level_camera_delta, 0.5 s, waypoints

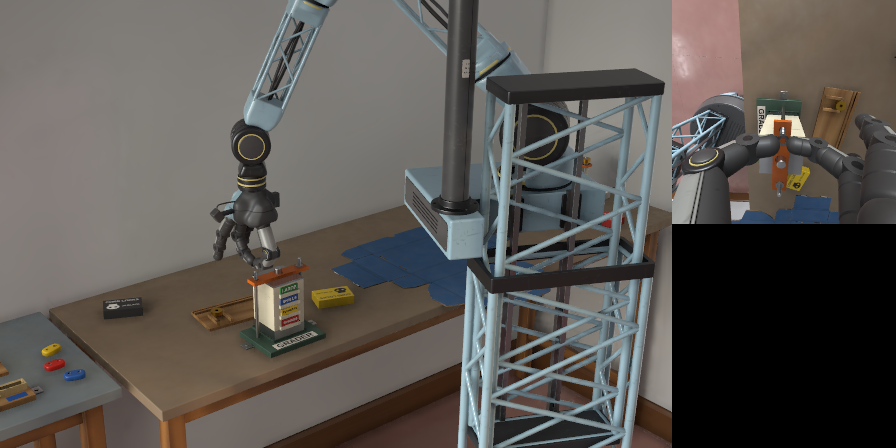R -177 887 1944, 0 100 0, -61 0 79, 7, tips 0 -17 158, 30 100 174, 0 13 160, -30 100 174. Base. Camera 1078, 0 38 93, 100 0 0

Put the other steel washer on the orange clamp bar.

R500507501500500500493t500503499i500500500m500496498r500500500 B500500500
